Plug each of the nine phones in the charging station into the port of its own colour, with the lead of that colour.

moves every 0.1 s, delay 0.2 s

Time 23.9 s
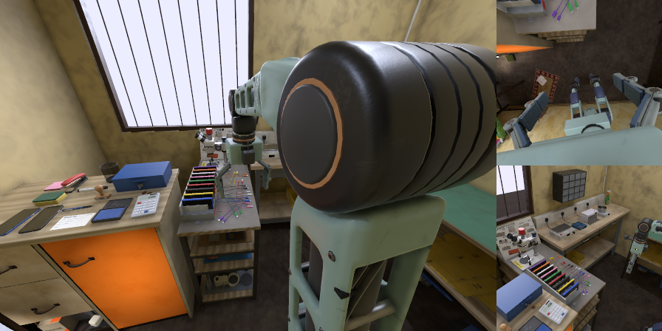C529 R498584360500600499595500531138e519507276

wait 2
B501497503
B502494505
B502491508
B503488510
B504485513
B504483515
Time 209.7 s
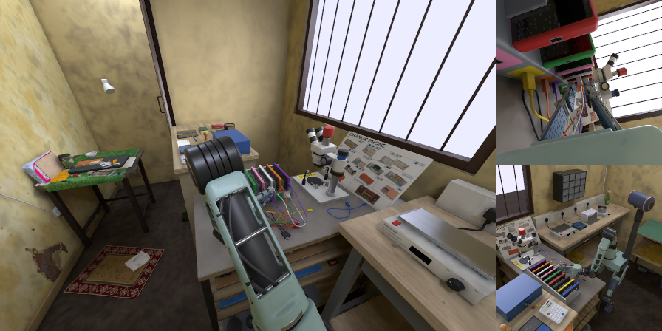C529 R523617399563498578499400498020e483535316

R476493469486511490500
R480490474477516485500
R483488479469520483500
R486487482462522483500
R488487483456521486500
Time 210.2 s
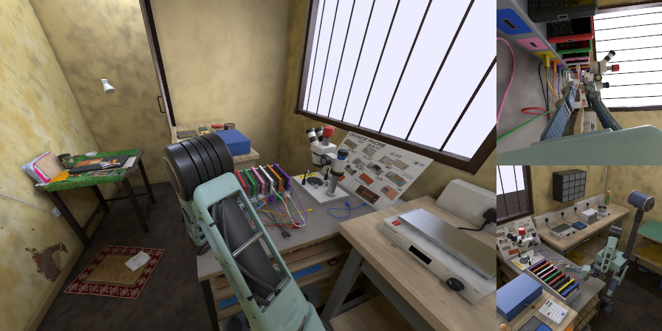C529 R511614384576505565485404525020e480531308

R489489483452518491500
R490491483450515498500e514500513
R490494483450511504500e517501515
R492496483451506510500
R492497482451502515500
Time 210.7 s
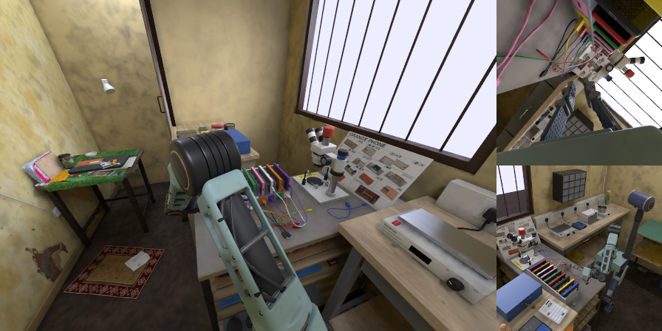C529 R505608374593530520492462592020e486531312

R493496482454498521500
R493497482456494526500
R494497481460488530500
R494498481464484534500
R495499480469480537500
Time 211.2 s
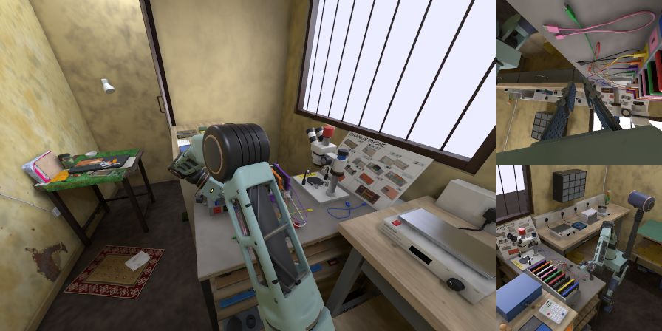C529 R500606364576562482485543589020e500526315

R495502481475477539500
R496504480481474539500
R496506479486471540500
R496510480492471538500
R496514483497473534500
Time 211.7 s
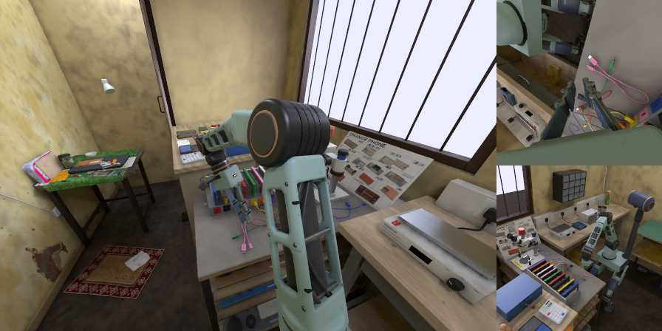C529 R498608353532589468421544542020e519515303

R498523488499480525500
R499529493500487516500
R499527497500494508500
R500519498
R500510499
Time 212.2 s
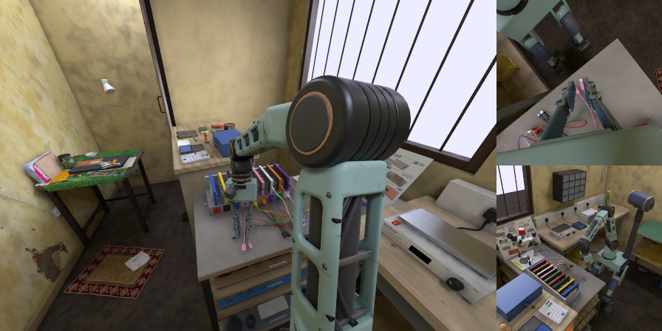C529 R496619346499595469400501506020e526512296

R500503500
hold
hold
hold
R501505502500499500500
R501512503500498500500
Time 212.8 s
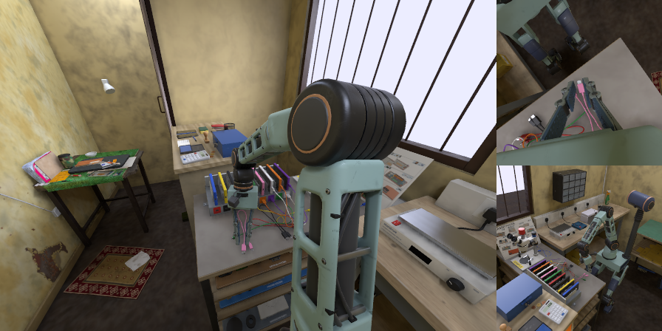C529 R496623345499595469400501506020e526513297

R501518503500498500500
R502521502500498500500
R502520500
R501516498500499500500
R500511497
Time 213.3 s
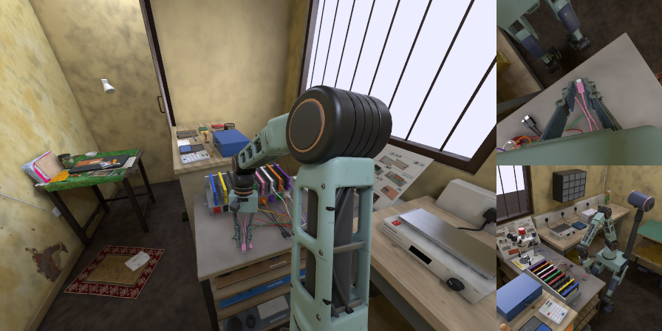C529 R497631347500595469400501503020e527516303

R500506498501500500530
R500503500
R500501501500500500500
R500500502
R500500503500500500475
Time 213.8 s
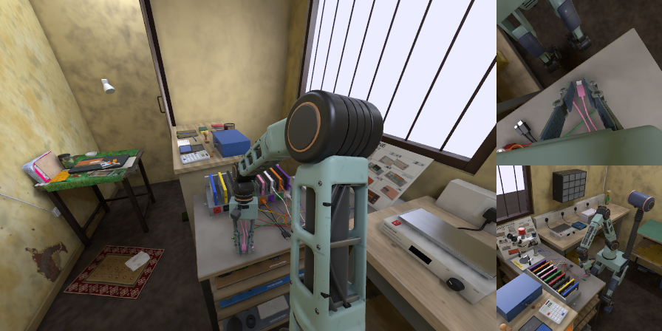C529 R497635346500595469400501502038e527516305

R500500504
R500500506
R500500508
R500501509
R500502506
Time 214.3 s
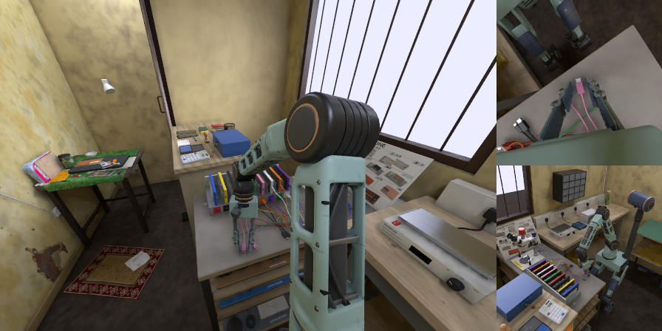C529 R497635348500595469400501502020e527517307

R500501503
hold
R500501501
R500501501500500500490
R500501501500500500490
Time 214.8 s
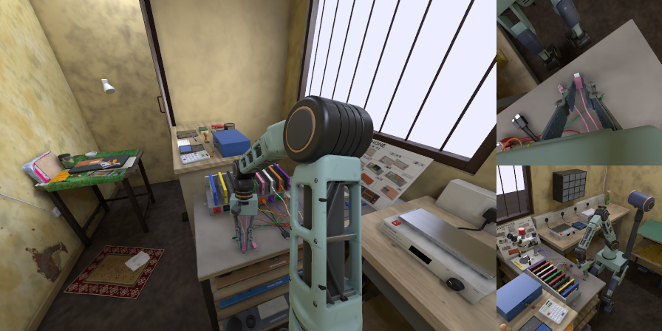C529 R497636350500595469400501502020e528518308

R500501501500500500480
R500501500
hold
hold
hold
